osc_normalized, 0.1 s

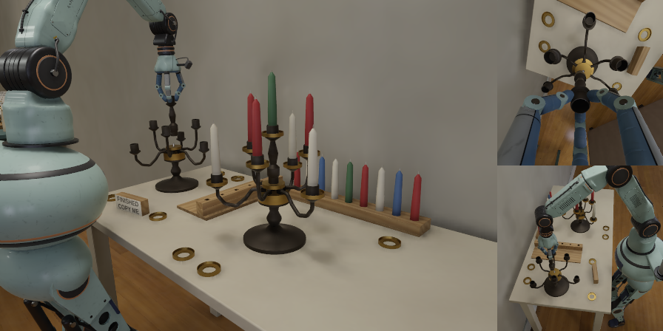R 499 52 1053, 1 0 -100, -92 40 -1, 23, tips 0 -19 146, 17 10 146, -16 9 146. Base. Camera -542 -919 1172, 82 51 -26, 52 -85 -3

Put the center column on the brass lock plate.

[-0.013, -0.004, -0.019, 0.001, -0.005, 0.056, 0.89, 0.000, 0.000, 0.000, 0.000, 0.000, 0.000, 0.000, 0.000, 0.000, 0.000, 0.000, 0.000]
